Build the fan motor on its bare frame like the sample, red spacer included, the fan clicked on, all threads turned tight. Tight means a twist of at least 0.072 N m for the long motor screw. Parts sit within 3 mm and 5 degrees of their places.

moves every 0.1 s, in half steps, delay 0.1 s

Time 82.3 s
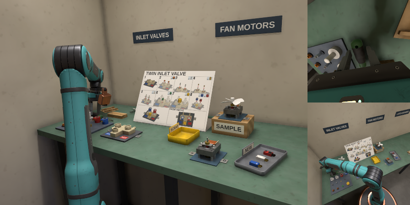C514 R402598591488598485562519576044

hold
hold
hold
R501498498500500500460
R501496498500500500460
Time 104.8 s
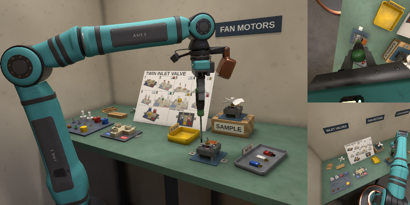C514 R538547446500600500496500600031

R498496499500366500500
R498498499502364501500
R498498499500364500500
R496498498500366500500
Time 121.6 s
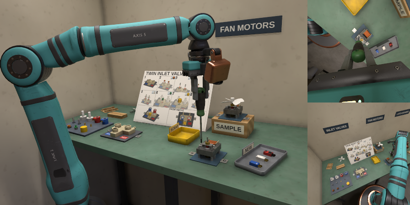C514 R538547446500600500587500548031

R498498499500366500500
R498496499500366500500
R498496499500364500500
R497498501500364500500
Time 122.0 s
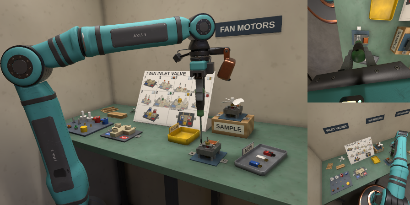C514 R538547446500600499526501597031

R496498500501366498500
R496498500502366501500
R496496498502366501500
R498498499500366500500
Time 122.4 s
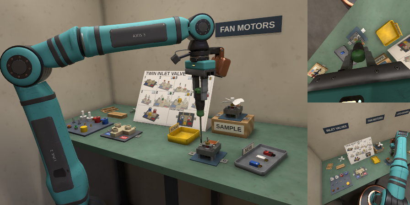C514 R538547447500600500448500585031

R498498499500366500500
R496498500500364500500
R498496499500364500500
R498496499500366500500
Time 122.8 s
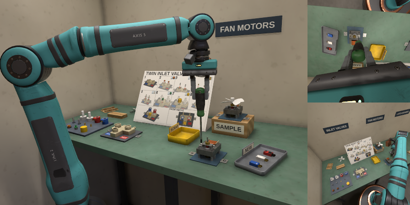C514 R538547447500600500402500521031

R498498499500368500500
R496504498500402500500
R496510498
R498510499499516502500
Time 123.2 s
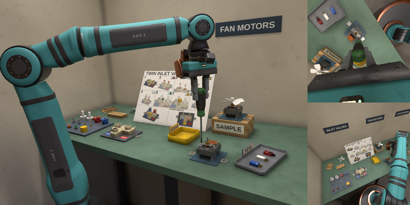C514 R538548446500600500412500453031

R500504500500576500500
R500502500500614500500
R498502499500630500500
R498502499500634500500
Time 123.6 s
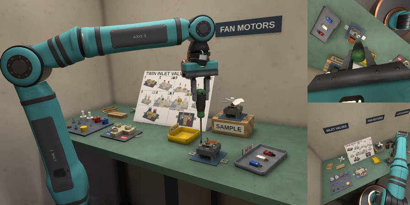C514 R538549447500600500400500493031

R498502499500636500500
R498502499500638500500
R498502499500638500500
R498502499500636500500
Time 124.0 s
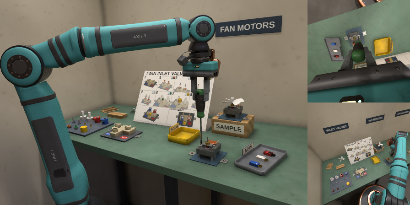C514 R538549446500600500426500567031

R498502499500636500500
R498502499500636500500
R498502499500638500500
R496502498500638500500
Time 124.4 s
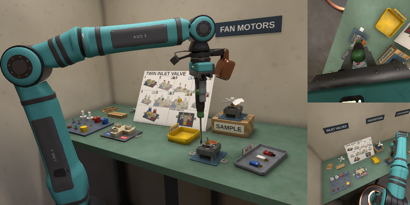C514 R538549446500600500497500600031

R496502498500636500500
R498502499500636500500
R498502499500636500500
R498502499500638500500
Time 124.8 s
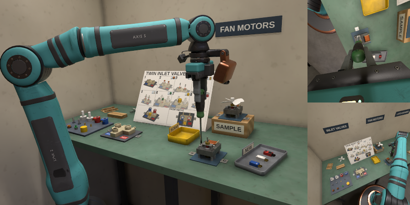C514 R538549446500600500570500571031

R497502501500638500500
R497502501500636500500
R497502501500636500500
R498502499500636500500
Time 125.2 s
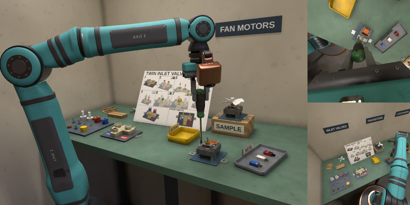C514 R538549446500600500600500498031

R498502499500638500500
R498502499500636500500
R498502499500636500500
R498502499500608500500
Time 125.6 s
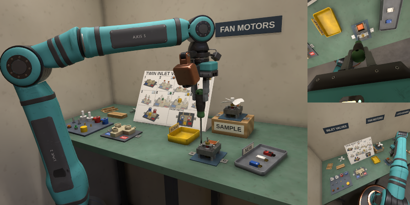C514 R538549446500600500568500427031

R498502499500566500500
hold
hold
hold
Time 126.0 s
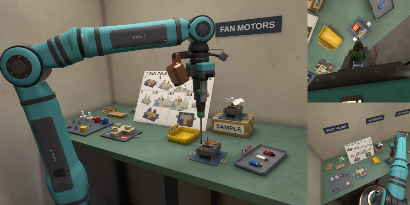C514 R538549446500600500536500407031

hold
R498496499
R498490499500494500500
R498488499500456500500
R498490499500412500500
R498494499500382500500
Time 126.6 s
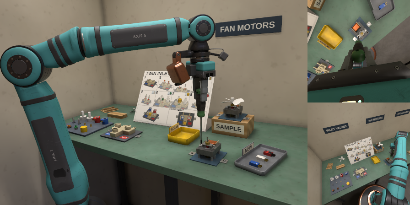C514 R538548446500600500542500409031

R498496499500370500500
R496498498500366500500
R496498498500366500500
R498498499501366498500
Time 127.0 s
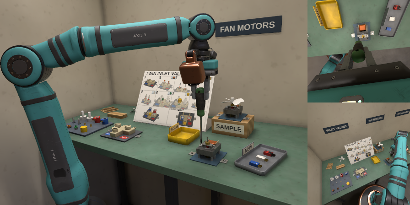C514 R538548446499600500592500461031

R498496499501366498500
R498496499501366498500
R498498499500366500500
R498498499500366500500
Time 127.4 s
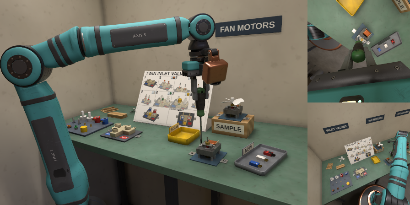C514 R538548446500600500592500539031

R498498499500364500500
R498496499500364500500
R498496499501366498500
R497498501500366500500
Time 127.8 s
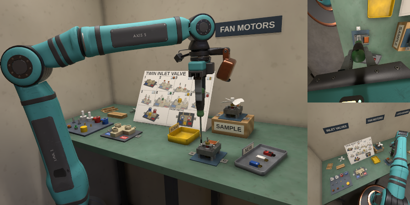C514 R538548446500600500535501594031

R497498501500366500500
R497498501500366500500
R498498499502366501500
R496498498502364501500
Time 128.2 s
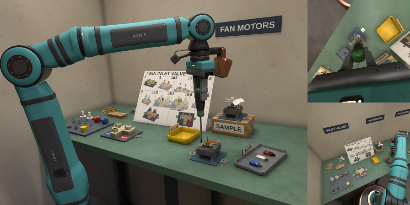C514 R538548447500600499457501590031

R496498498502364501500
R496496500500366500500
R497496501500366500500
R498496499500366500500
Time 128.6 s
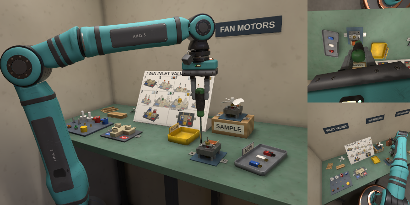C514 R538548446500600500405500531031

R498498499500368500500
R498504499500402500500
R496510498
R498510499500516500500
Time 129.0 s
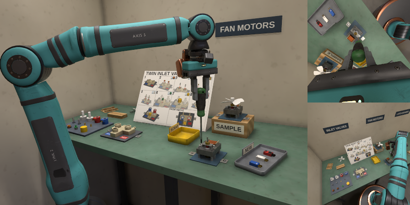C514 R538548447500600500410500457031

R498504499500576500500
R498502499500616500500
R498502499500632500500
R498502499500636500500
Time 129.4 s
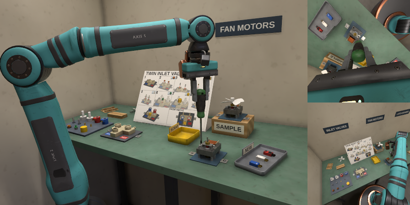C514 R538549447500600500401500484031

R498502499500638500500
R498502499500638500500
R498502499500638500500
R498502499500638500500
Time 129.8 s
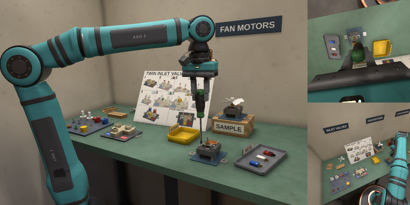C514 R538549447500600500420500561031

R498502499500638500500
R498502499500638500500
R498502499500638500500
R498502499500640500500
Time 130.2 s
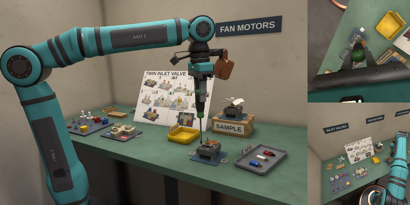C514 R538549446500600500489500599031

R498502499500640500500
R498502499500638500500
R498502499500638500500
R498502499500638500500
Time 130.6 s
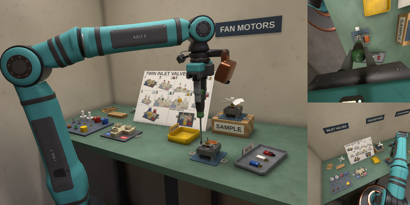C514 R538549446500600500566500575031

R498502499500638500500
R498502499500638500500
R498502499500638500500
R498502499500636500500
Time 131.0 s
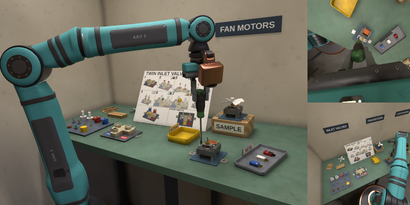C514 R538549446500600500600500504031

R498502499500604500500
R498502499500560500500
hold
hold
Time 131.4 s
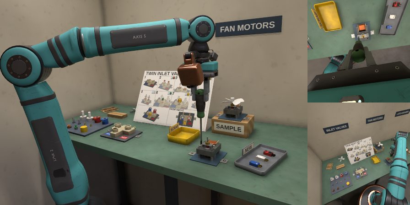C514 R538549446500600500584500445031

hold
R498502499500498500500
R498500499500492500500
R498492499500484500500
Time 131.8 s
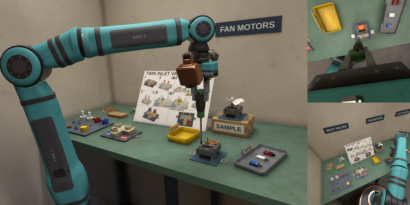C514 R538549446500600500583500444031

R498484499500474500500
R498476499500444500500
R498474499500410500500
R499474497500382500500
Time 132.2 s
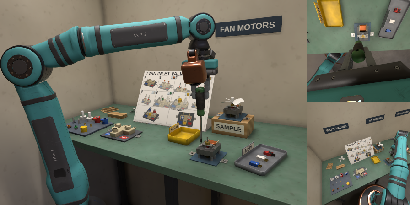C514 R538547446499600500593500464031

R499474497501368498500
R499476497501364498500
R499478497501362498500
R502480496500364500500
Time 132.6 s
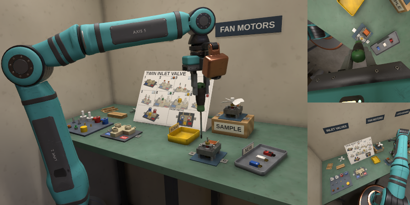C514 R538543446500600500592500540031

R503480495500366500500
R505480494500368500500
R505482494500368500500
R506484492500368500500
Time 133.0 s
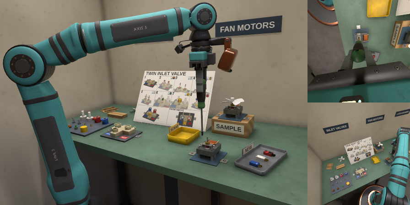C514 R539540445500600500535500594031

R509486491500368500500
R510488489502368501500
R510492489502368501500
R510496489500368500500
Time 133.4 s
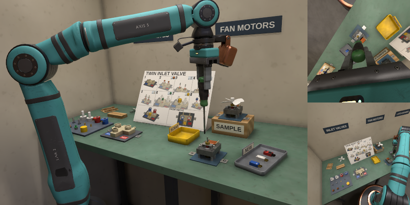C514 R541538444500600500458500591031

R510498489500366500500
R511498487500366500500
R512500488500368500500
R512504488500368500500
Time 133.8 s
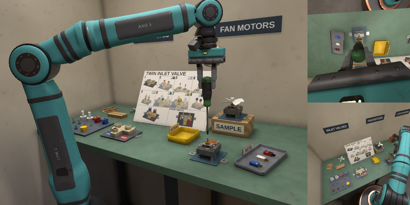C514 R543538442500600500406500533031

R510506489500368500500
R509510491500368500500
R506512492500368500500
R504516496500368500500
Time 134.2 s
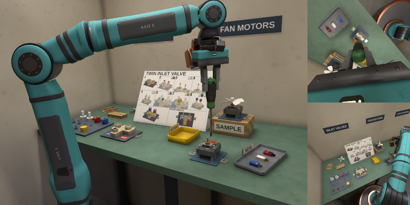C514 R545539440500600500410500456031

R502518496500370500500
R499520497500382500500
R499522497500414500500
R498520499500448500500
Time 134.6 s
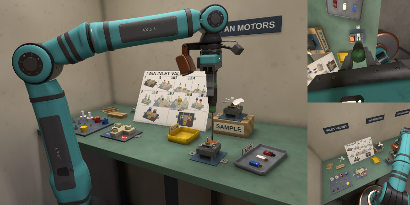C514 R546543440500600500463500407031

R498512499
hold
R496498498500498500500
hold
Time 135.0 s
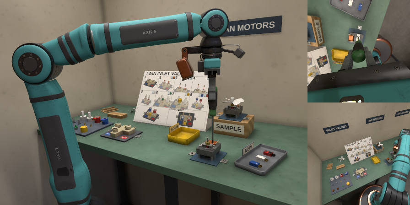C514 R546546440500600500478500402031

hold
R503500499498500499500
R507500499
R507502499
R503504499
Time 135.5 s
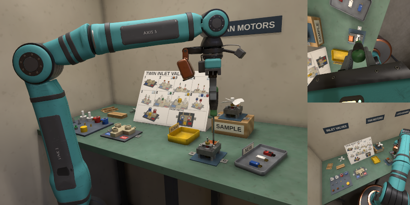C514 R547546440500600500479500402031

R498506499
R496506498
R496508498
R498508499500506500500
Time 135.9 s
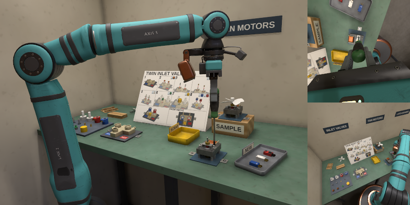C514 R548547439500600500478500402031

R498506499500544500500
R498504499498588499500
R498504499498620499500
R498504499498632499500
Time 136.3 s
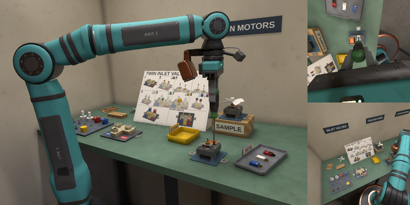C514 R548548440500600500450500414031

R498502499500634500500
R498502499500634500500
R498502499500636500500
R496502498500636500500
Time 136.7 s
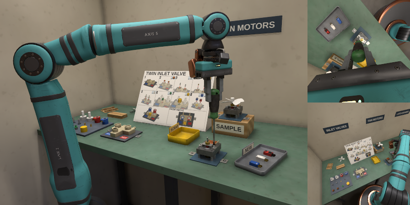C514 R548548440500600500403500475031

R496502498500636500500
R496502498500636500500
R497502501500636500500
R497502501499636502500
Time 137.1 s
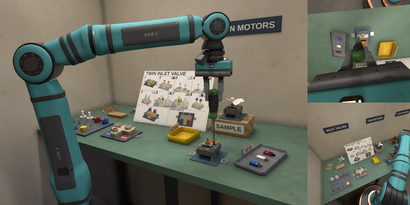C514 R548548439500600500415500553031

R497502501500634500500
R498502499500634500500
R496502500500636500500
R497502501500636500500
